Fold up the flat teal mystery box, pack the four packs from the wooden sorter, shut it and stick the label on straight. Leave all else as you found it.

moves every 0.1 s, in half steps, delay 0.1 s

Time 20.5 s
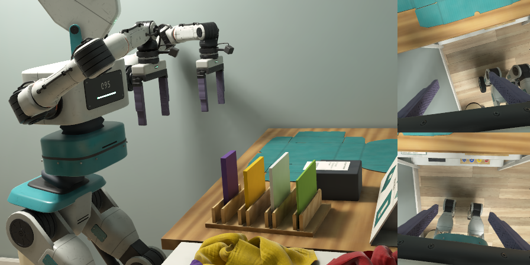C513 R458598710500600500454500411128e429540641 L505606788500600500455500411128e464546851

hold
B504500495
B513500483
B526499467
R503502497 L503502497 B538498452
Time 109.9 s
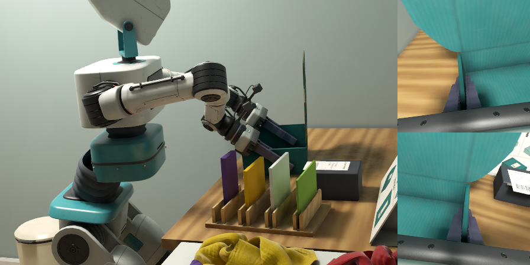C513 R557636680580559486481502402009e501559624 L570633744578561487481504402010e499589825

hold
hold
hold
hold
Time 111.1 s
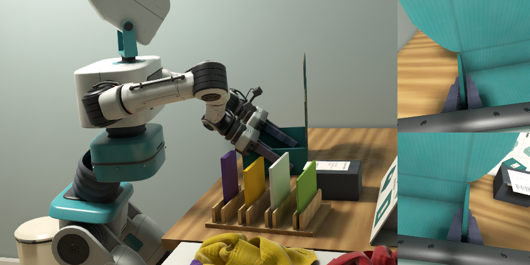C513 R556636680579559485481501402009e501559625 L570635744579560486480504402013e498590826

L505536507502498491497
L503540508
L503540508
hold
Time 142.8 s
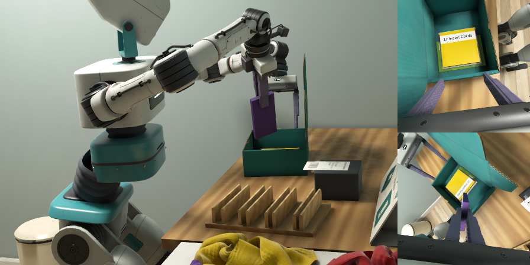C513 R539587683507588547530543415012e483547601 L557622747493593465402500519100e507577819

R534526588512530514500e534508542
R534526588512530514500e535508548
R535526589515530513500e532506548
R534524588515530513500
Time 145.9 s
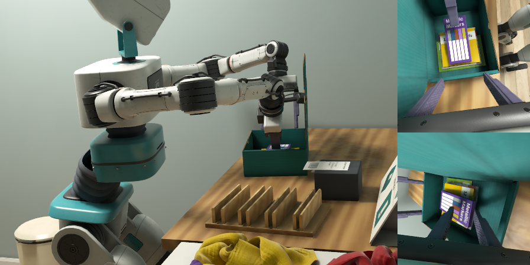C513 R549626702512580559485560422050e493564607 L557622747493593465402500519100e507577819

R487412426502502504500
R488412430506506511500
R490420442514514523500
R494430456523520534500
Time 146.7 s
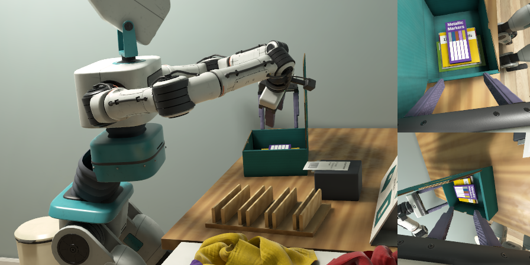C513 R546594678501563577444565448050e479561592 L557622747493593465402500519100e507577819

R505450477533528547500e488550484
R507450477533530547500e489552485
R512450478533530547500e488548486
R519450479533528547500e491548492 Le499504501
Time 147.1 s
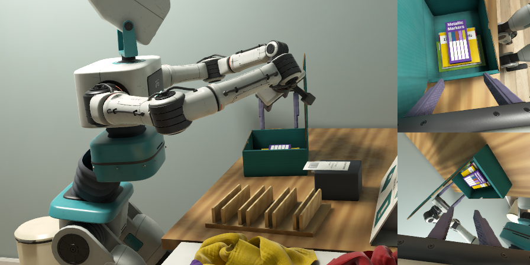C513 R547582673501542591415549479050e477569589 L557622747493593465402500519100e507577819

R533452484532528545500e499548501
R550452489532530545500e509548511
R579456499535530545500e530544530
R598464506532526542500e547538549
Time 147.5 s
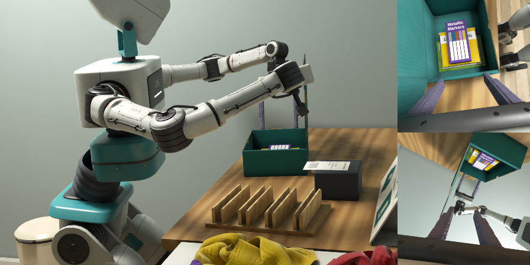C513 R556571670512520597402518508050e477580589 L557622747493593465402500519100e507576819

R567480507520516526500e536520535
Re509510511
R503500500
hold
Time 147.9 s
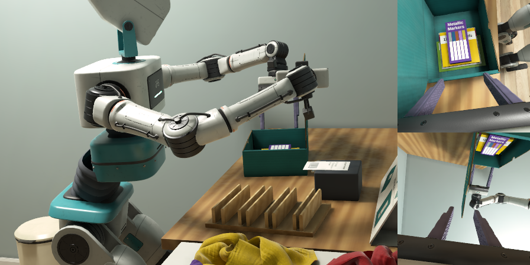C513 R567567670519510598402500519050e484585596 L557622747493593465402500519100e507576819

hold
hold
R509506532
R513508563500500500474
R513510572
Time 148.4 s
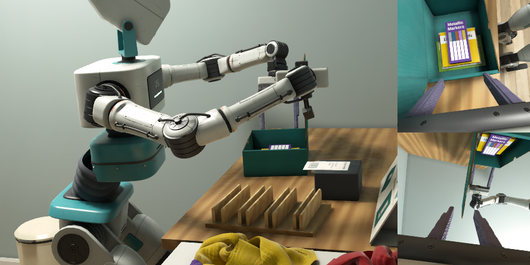C513 R567568673519510598402501519050e484585597 L557622747493593465402500519100e507576819

R510508560499500499500
R507506539
R505502518500500500464
R504502504
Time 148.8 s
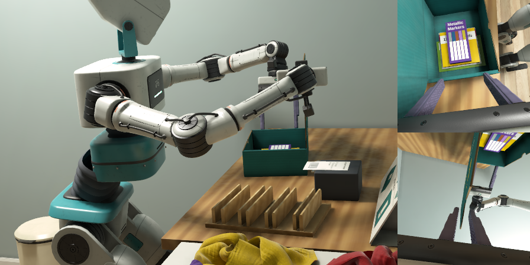C513 R569569686519511598402501519024e488587602 L557622747493593465402500519100e507576819

hold
hold
R499502501500498494500
R492504503494498465500
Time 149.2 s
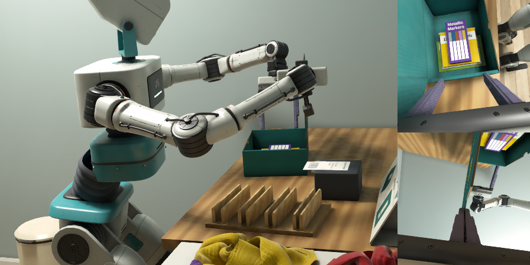C513 R570569686519511598402501519001e488587602 L557622747493593465402500519100e507576819

R482506505487498431500e481520482
R475512507483498412500
R473516505481498402500
R476522505481498396500
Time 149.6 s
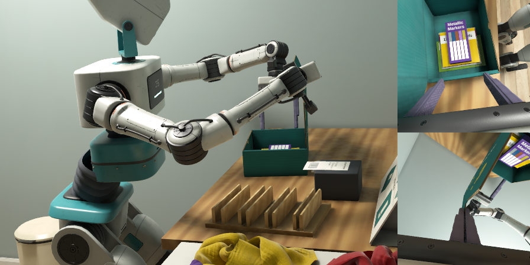C513 R566570687524510597412544518001e484591598 L557622747493593465402500519100e507577819

R482524505480498395500
R489526503481498399500e481554509
R494528503482496405500e487548515
R499526501482496410500
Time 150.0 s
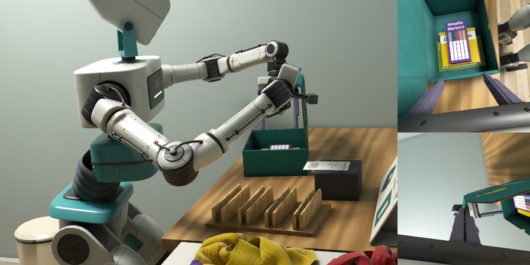C513 R561574688530503595469595506001e478603598 L557622747493593465402500519100e507577819

R503526500483496414500
R506522500485498424500
R506516500488498443500
R503502500499498499500
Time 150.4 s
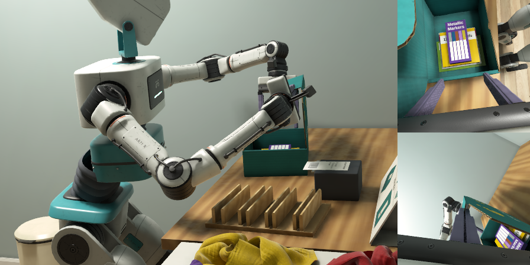C513 R561579688529496596533594494001e476613603 L557622747493593465402500519100e507577819

R499488501508498553500
R501480501514498583500e509452470
R506478500515498593500e514442472
R511478499517498591500e518446484
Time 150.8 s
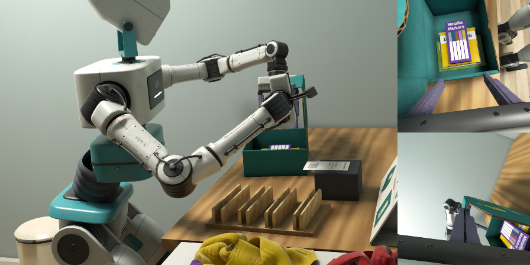C513 R561577688530500595505600499001e477609601 L557622747493593465402500519100e507577819

R513482498515498584523e519450491
R508490500509498552500
hold
hold
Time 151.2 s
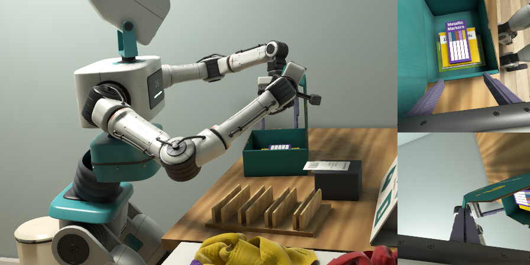C513 R563573688528506596450586510001e480599598 L557622747493593465402500519100e507577819

hold
hold
R500500494
R490498458
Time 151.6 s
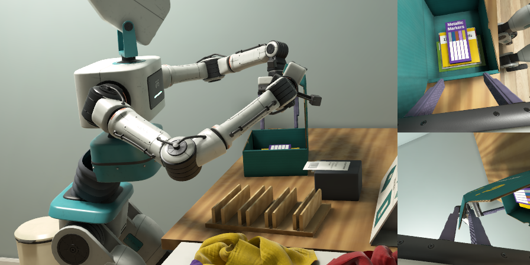C513 R563573688528506596450586509024e480599598 L557622747493593465402500519100e507577819

R479496419
R474494401
R476498405 L500514503503498500460
R482502419488498495500 L505486518501492501460
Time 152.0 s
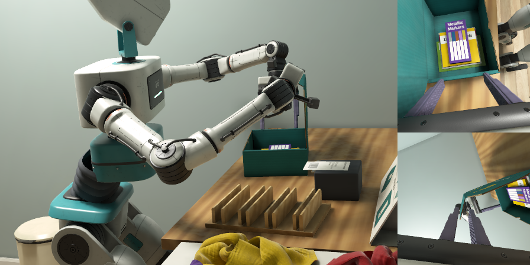C513 R559572673528506596450586510024e473599592 L557622747493593465402500519100e507577819

R490510437477498490475 L513456536497482503460
R500514459467498483500 L525442550489464503500
R506522473459498479500e508456491 L531454558483452506460
R513528482451498474500 L537462561480446507460
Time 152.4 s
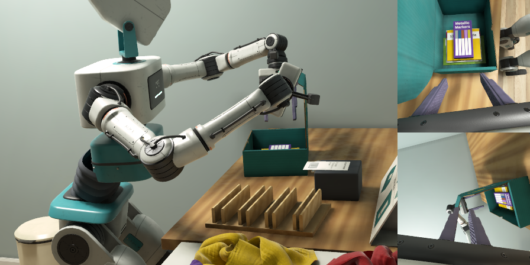C513 R556574658528518594457590495024e470594588 L560614754497592461400498504072e504575822

R518530484446498470500 L538464556480444507460
R521530489443498470500 L542462546483444506460
R522530491442498471500 L544462532482446508460
R524528492443498470500 L547462516482446508466
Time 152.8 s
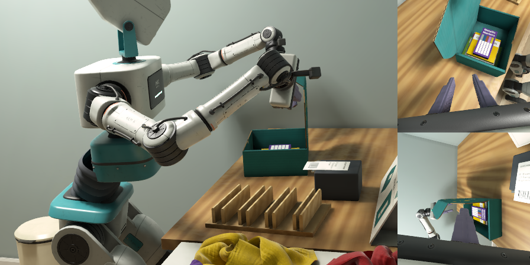C513 R560580655533547581476588458000e473585587 L569606766511586450408490463034e497574829

R524528492443500470500 L551462501483446506500
R525526490443500470500 L556460486482446505500
R524524489443498470500 L557462479482444505500
R524522489443498470500 L558462478480444507500e514484488
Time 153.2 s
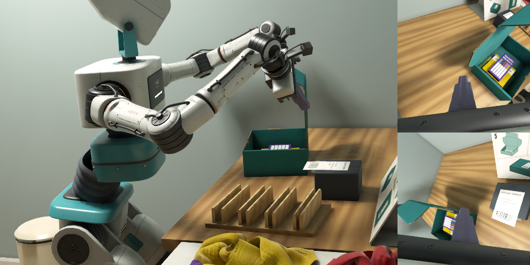C513 R565586653546569556495565424000e476579589 L580597767528579446431478431000e497573829

R522518491448498471500 L553462481483450506500
R514510494468500484500 L532478489489470503500
R506504497490500496500 L511494497
L501500501500498500500
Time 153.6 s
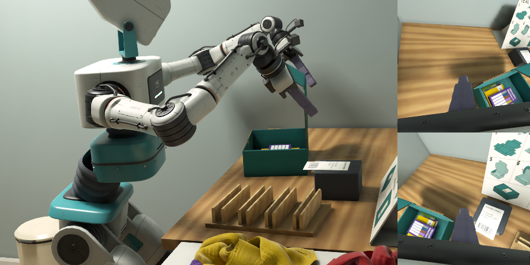C513 R569590651559575530505533406000e478576590 L591590763543575450459466415000e500570827

L500500500
hold
hold
hold
R499500501 L499502499
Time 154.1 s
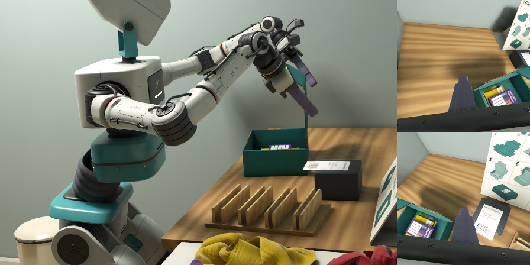C513 R569590651559575530506533406000e478576590 L591589763543575450460466415000e500570826

hold
R497500500 L500502500
hold
hold
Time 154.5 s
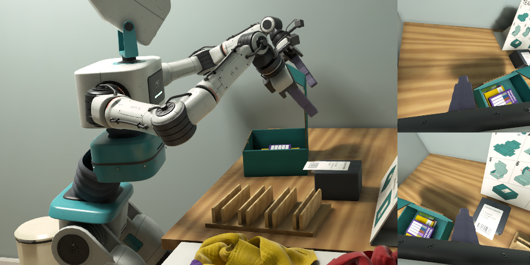C513 R569590651559575530506533406000e478576590 L591590763543575450460466415000e500570827

hold
R515500516 L506500484
R525500531 L511500467
R520500537e522492520 L505500462
R503500532e513490512 L490498466
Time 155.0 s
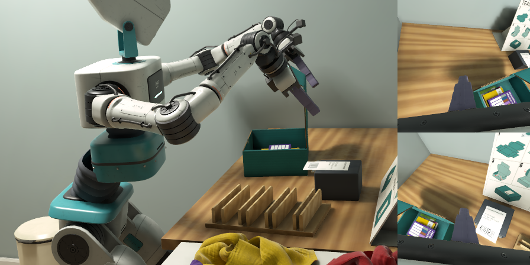C513 R572590655559575530506533406000e481575593 L592590759543575450460466415000e502570825

R476498527 L467500483500500497500
R454502520 L452502499
R451502515 L448500504
R457506515500500500500 L455504499
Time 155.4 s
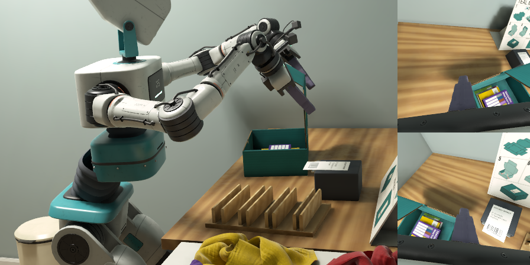C513 R568590660559575530506533406000e481574593 L586590755544575450460467415000e499570827

R464506519 L461504492
R469504525 L463504485
R476504532 L464502478
R479504538 L466502469
